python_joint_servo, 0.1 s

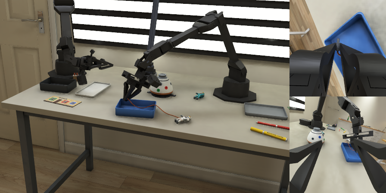R joints 34 12 134 118 70 11, 300 -106 153, 1 100 -4, 95 1 32, 66. L joints 49 29 85 -6 35 114, 444 41 60, 38 -35 -86, -77 40 -50, 8. Camera 1594 471 542, -89 -27 -36, -30 95 3
right.servo_j([0.593, 0.205, 2.340, 2.066, 1.214, 0.194])
right.gripper.move(0.066)
left.servo_j([0.863, 0.513, 1.488, -0.103, 0.608, 1.983])
left.gripper.move(0.008)

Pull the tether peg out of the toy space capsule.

left.gripper.move(0.003)
